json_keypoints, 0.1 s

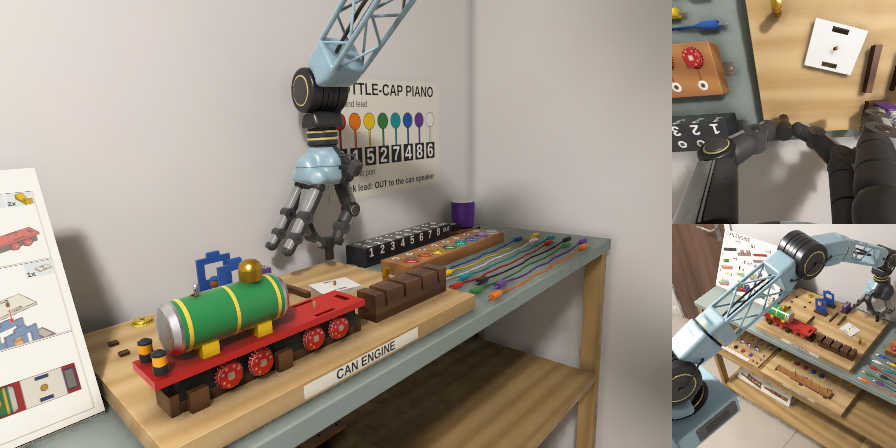R 947 -92 91, 1 -1 -100, 0 100 -1, 18, tips 0 -22 175, 30 110 169, 0 19 177, -30 110 169. Camera 229 402 280, 80 -57 -19, -59 -81 -6
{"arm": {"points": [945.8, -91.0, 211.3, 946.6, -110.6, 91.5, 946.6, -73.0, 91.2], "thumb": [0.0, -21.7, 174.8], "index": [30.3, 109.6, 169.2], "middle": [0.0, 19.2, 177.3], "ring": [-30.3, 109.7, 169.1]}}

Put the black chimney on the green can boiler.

{"arm": {"points": [927.9, -67.4, 241.4, 929.8, -79.7, 121.5, 927.1, -57.2, 121.3], "thumb": [0.0, 3.5, 164.0], "index": [30.3, 109.6, 169.1], "middle": [0.0, -20.3, 155.8], "ring": [-30.3, 109.7, 169.0]}}
